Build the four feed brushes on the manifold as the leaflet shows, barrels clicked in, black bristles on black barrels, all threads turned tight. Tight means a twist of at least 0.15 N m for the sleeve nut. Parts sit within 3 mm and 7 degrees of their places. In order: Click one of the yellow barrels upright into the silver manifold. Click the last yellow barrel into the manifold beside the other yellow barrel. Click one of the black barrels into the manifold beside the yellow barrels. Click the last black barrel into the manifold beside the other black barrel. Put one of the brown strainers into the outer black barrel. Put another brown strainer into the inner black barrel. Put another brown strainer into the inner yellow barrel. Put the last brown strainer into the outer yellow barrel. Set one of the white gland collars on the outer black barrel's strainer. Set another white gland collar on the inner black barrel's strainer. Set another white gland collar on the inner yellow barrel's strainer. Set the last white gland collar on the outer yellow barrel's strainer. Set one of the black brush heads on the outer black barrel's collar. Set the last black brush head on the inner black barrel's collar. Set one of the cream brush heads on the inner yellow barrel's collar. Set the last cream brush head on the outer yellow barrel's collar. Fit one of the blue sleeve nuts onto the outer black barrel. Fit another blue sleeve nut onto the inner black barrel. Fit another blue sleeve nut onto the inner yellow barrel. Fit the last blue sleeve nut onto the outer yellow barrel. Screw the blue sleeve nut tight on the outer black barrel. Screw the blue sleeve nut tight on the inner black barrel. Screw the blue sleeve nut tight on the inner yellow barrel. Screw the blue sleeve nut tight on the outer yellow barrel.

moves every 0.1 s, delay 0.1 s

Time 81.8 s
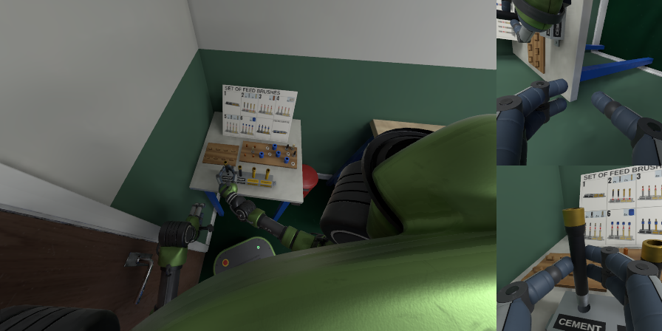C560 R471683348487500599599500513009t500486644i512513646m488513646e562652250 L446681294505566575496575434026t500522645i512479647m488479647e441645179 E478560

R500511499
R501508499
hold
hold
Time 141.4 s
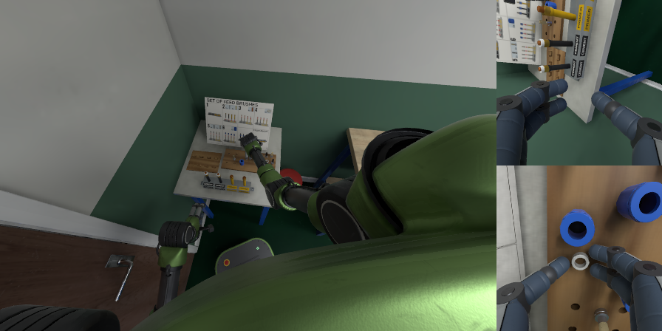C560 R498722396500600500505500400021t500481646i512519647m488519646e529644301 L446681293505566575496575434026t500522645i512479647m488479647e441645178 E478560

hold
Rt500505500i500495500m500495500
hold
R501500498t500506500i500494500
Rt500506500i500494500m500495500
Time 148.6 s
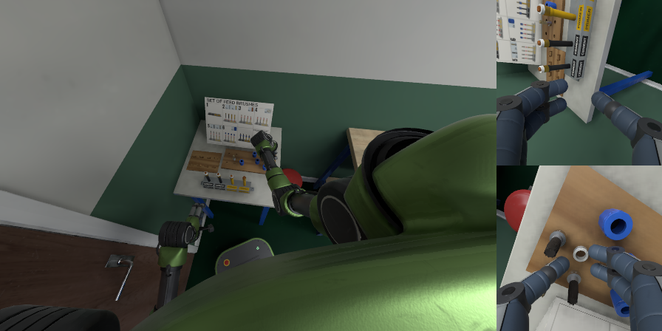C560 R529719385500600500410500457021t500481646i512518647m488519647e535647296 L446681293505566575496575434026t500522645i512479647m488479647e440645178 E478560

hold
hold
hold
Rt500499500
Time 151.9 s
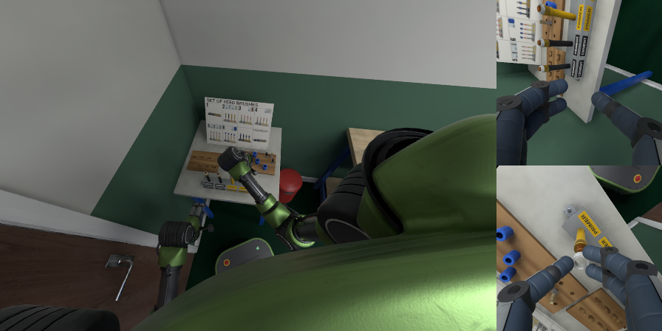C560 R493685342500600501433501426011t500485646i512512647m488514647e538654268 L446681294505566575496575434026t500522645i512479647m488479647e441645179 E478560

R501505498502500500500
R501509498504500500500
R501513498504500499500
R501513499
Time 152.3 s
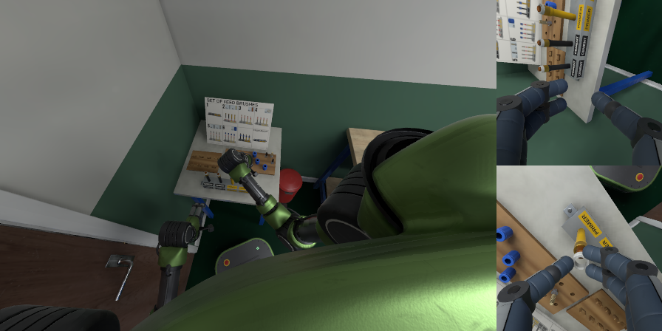C560 R493688342501600503433503426011t500485646i512512647m488514647e539654267 L446681294505566575496575434026t500522645i512479647m488479647e441645179 E478560

R500513499
R500512499
R500509499
hold
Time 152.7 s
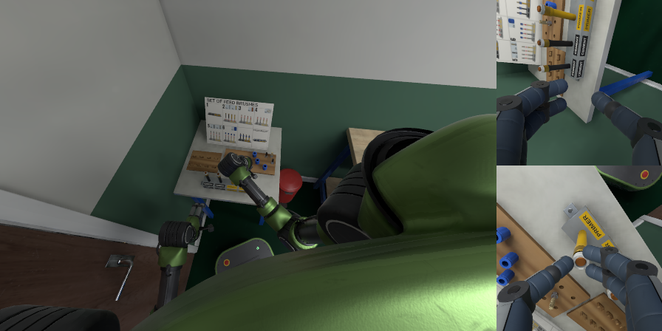C560 R493692342501600504433504426011t500485646i512512647m488514647e540654266 L446681294505566575496575434026t500522645i512479647m488479647e441645179 E478560

hold
R501500499
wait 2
Rt500502499i500499500m500499500
R501498499500499500500t500499500i500499500m500499500
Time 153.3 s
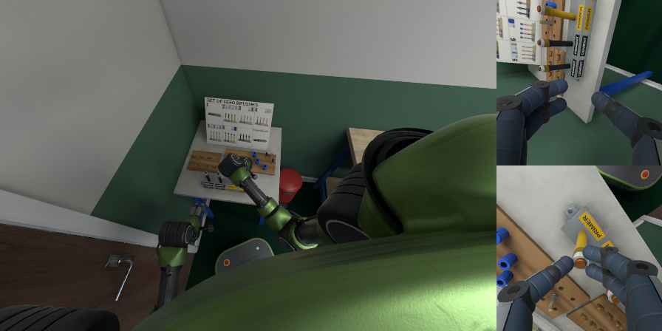C560 R493692342501600504433504426011t500485646i512512647m488514647e540654266 L446681294505566575496575434026t500522645i512479647m488479647e441645179 E478560

R501491499t500498500i500502500m500502500
R503483501500500501500t500497500i500503500m500503500
R512479509501501502500t500496500i500505500m500504500
R523481519502502504500t500496500i500505500m500504500
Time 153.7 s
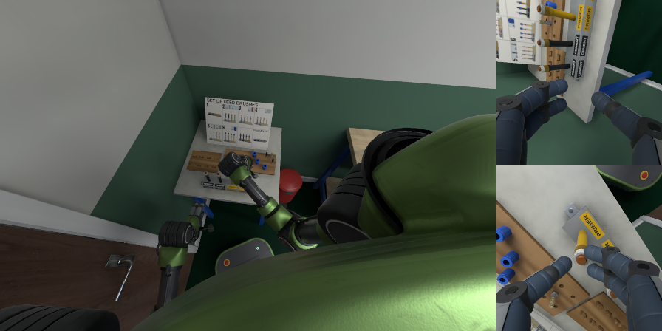C560 R494688343500600505433504426017t500482646i512515647m488517647e540654266 L446681294505566575496575434026t500522645i512479647m488479647e441645179 E478560

R535493530503503503500m500502500
R544506538502505502500
R549517543501506500500
R550522545500506499500t500501500
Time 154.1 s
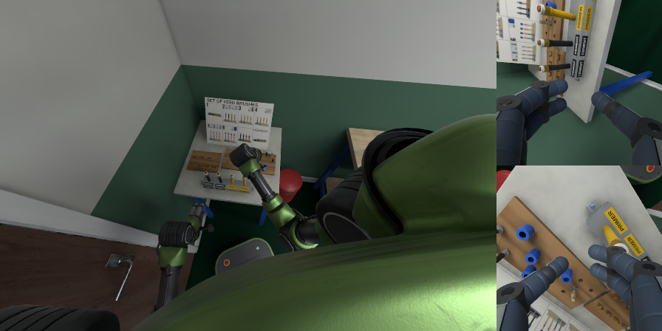C560 R507688354498600506429503429022t500479646i512518647m488519647e541654268 L446681294505566575496575434026t500522645i512479647m488479647e441645179 E478560

R550524546500505499500
R549525546500505499500
R548526546499504499500
R547527544498504498500
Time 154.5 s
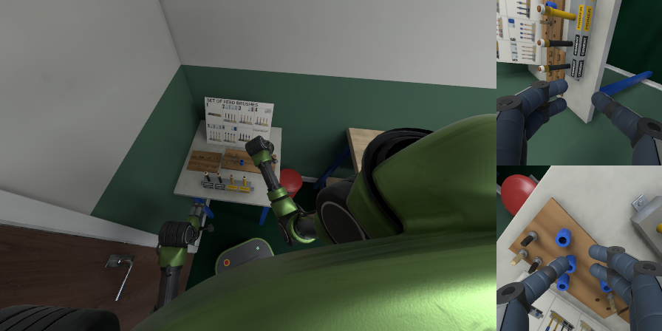C560 R523697369499600505426502433021t500480646i512519647m488519647e540653274 L446681294505566575496575434026t500522645i512479647m488479647e441645179 E478560

R543527540498503499500
R537527535498502499500
R526526525498501500500
R516524516498500500500
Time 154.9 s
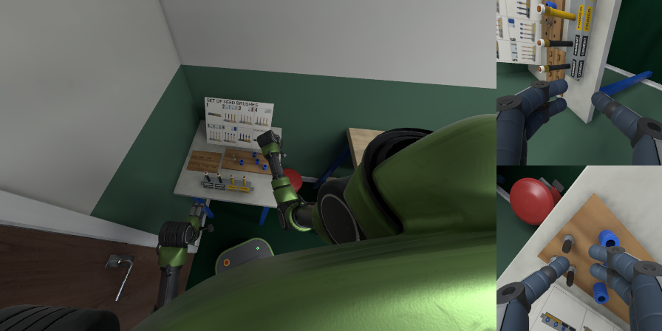C560 R535706381499600502424501435021t500480646i512519647m488519647e540651284 L446681294505566575496575434026t500522645i512479647m488479647e440645178 E478560

R508517507498500500500
hold
hold
hold
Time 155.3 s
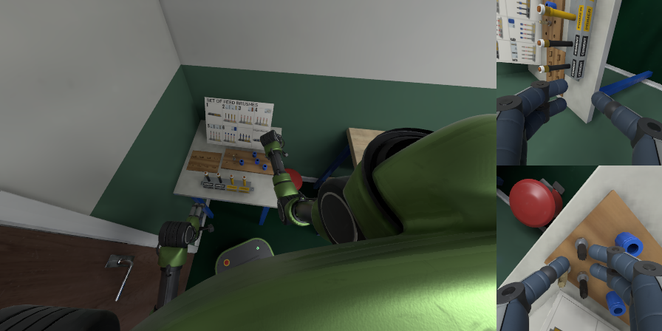C560 R537710383499600500424499435021t500480646i512519647m488519647e540650287 L446681293505566575496575434026t500522645i512479647m488479647e440645178 E478560

hold
R500507498
R501515496
R501523496
R501526497
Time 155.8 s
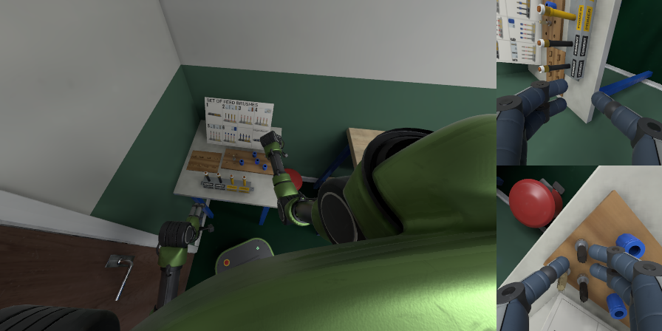C560 R537713383499600500424500435021t500480646i512519647m488519647e540650287 L446681294505566575496575434026t500522645i512479647m488479647e440645178 E478560

R500524498
R500520498
R500513499
R500507499
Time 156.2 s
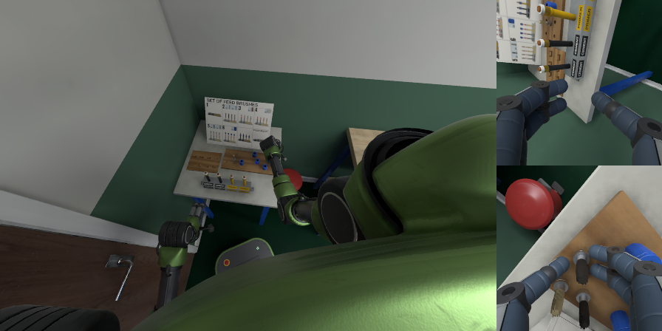C560 R537721382499600500424499435021t500480646i512519647m488519647e540650288 L446681294505566575496575434026t500522645i512479647m488479647e440645178 E478560

hold
Rt500499500
hold
hold
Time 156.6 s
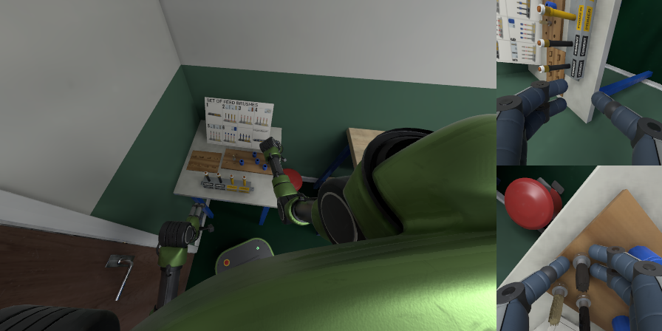C560 R537722383500600500424500435021t500481646i512519647m488519647e540650288 L446681294505566575496575434026t500522645i512479647m488479647e440645179 E478560

R500500498500500500500t500505500i500494500m500494500
hold
Rt500506500i500494500m500494500
Rt500506500i500494500m500494500
Rt500500499i500494500m500499500
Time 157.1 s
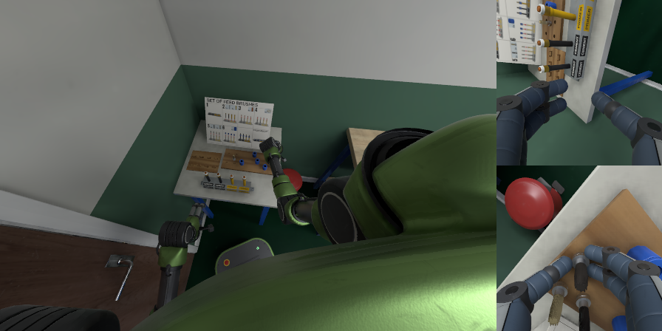C560 R537722383500600500424500435012t500484646i512513647m488514647e539650288 L446681294505566575496575434026t500522645i512479647m488479647e440645179 E478560

R500501498t500503498i500498498m500497498
R500496499i500499498
R501487499i500500499
R493475497501497500500
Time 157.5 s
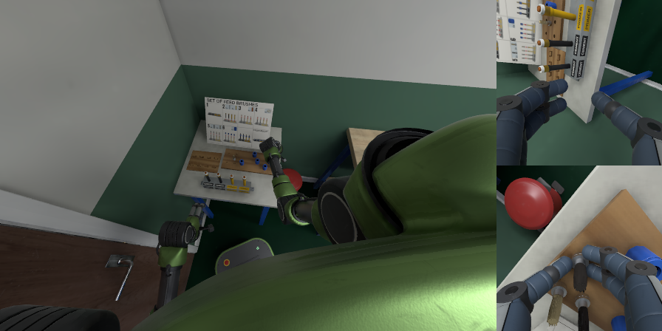C560 R537721383500600500424500435011t500484645i512512646m488513647e540650287 L446681294505566575496575434026t500522645i512479647m488479647e441645179 E478560

R480465493501492500500
R464461487501488500500
R449463483501486500500
R440468479500485500500
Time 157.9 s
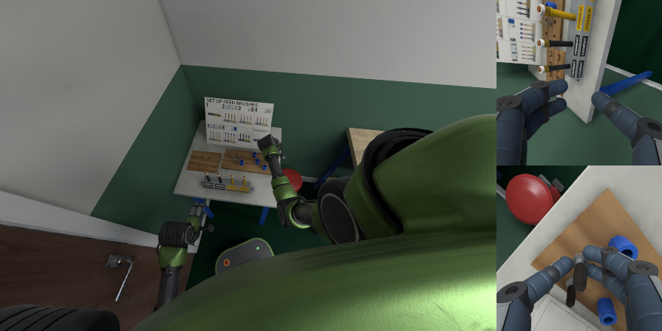C560 R530711380500600501430501429012t500484645i512513647m488513647e538651283 L446681293505566575496575434026t500522645i512479647m488479647e440645178 E478560

R435472478499485500500
R434475478499485500500
R433476477499485500500
R433477477499485500500
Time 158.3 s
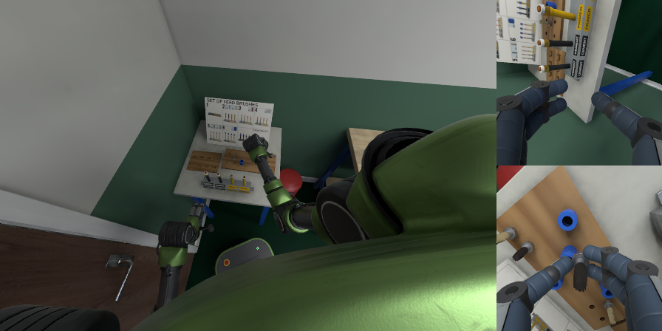C560 R509702374500600501443501418012t500484645i512513647m488513647e535652281 L446681294505566575496575434026t500522645i512479647m488479647e441645179 E478560

R433477476499485500500
R433477476499486501500
R432477476499486501500
R433478475500486501500
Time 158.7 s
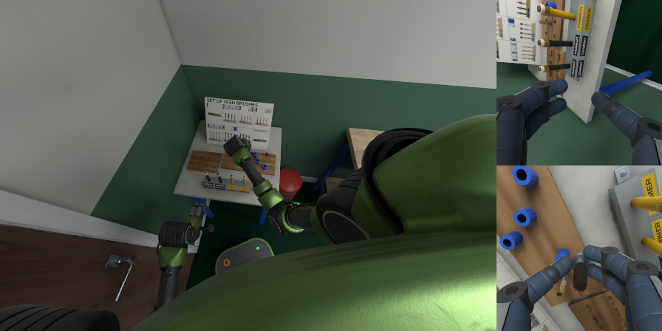C560 R484694365500600500459500409011t500484645i512513647m488513647e529651282 L446681294505566575496575434026t500522645i512479647m488479647e441645179 E478560

R433478475500486501500
R434479474500486501500
R434480474500486501500
R438482474500486501500
